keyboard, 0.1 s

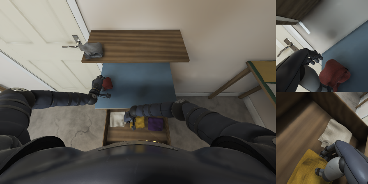R -47 888 203, 36 93 0, -93 36 0, 24, tips 15 27 125, 21 66 127, 4 66 125, -14 69 122, -29 69 110. L -274 723 455, 0 88 47, 0 47 -88, 80, tips 15 1 125, 21 -94 126, 4 -94 125, -13 -95 122, -28 -96 107. Base. Head 0 62. Camera 1601, 0 88 47, 100 0 0

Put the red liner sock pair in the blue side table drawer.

R> a1 r1 z13 little 0 2 0
